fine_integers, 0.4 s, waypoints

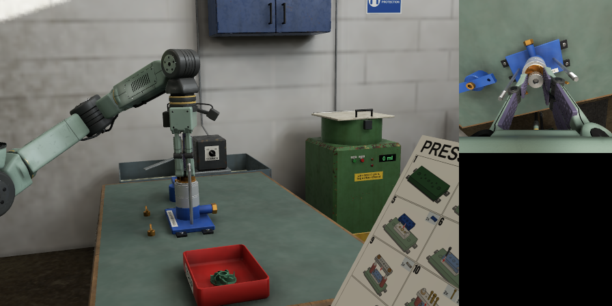R 695 -16 137, 0 0 -100, -27 -96 0, 28. Base. Camera 582 -1113 370, 19 96 -18, 98 -20 -3
69483,-1624,13722,-31091,4259,-51,2767,0,0,0

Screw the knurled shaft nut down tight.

69346,-1611,13711,-26260,17146,-14,19,-6,-3,-1
